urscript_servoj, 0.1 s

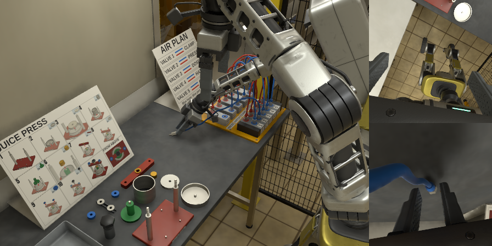R joints 85 43 -116 69 -86 26 5, 623 -271 31, 52 23 -82, -40 92 0, 27. L joints 162 22 -128 68 149 -115 36, 361 182 564, 0 0 -100, 0 -100 0, 110. Torso joints 468. Base. Camera 183 828 952, 28 -75 -60, -93 -36 0
servoj([1.4759, 0.7449, -2.0230, 1.2118, -1.4939, 0.4615, 0.0800]) # right
rq_move(194) # right
servoj([2.8265, 0.3927, -2.2313, 1.1816, 2.5985, -2.0070, 0.6258]) # left
rq_move(0) # left
set_torso([0.468])
set_base([0.000, 0.000, 0.0000])

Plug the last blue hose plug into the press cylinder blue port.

servoj([1.4602, 0.7389, -2.0197, 1.1968, -1.4912, 0.4520, 0.0709]) # right
